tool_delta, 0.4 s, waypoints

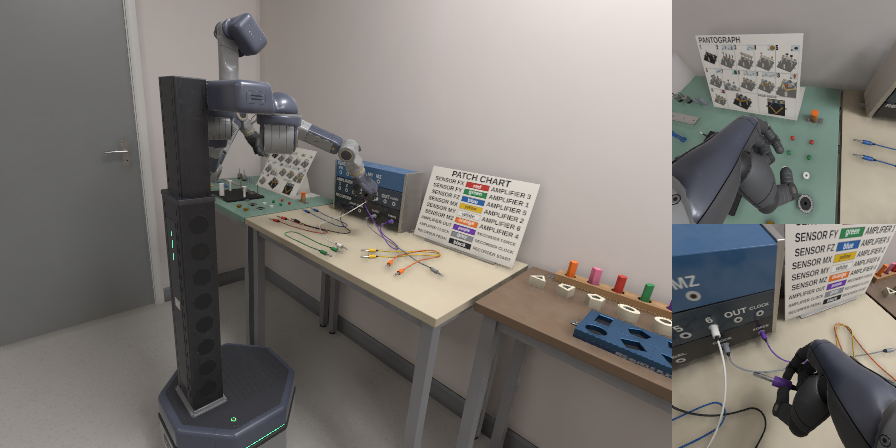R 129 344 1412, -18 89 43, 97 24 -9, 1, tips 18 35 106, 18 58 107, 7 45 62, -10 44 56, -22 42 50. L -337 247 1779, 36 90 -25, -23 -18 -96, 11, tips 17 -29 106, 17 -65 108, 7 -44 74, -10 -40 66, -22 -39 59. Base. Camera 496, 2 30 95, 100 -6 0

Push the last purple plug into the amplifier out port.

R520504502498509532499t502510495i502490495m500500500r500500500l500500501 L500500500500500500501i500501500m500500500r500500500l500500500 B500500500
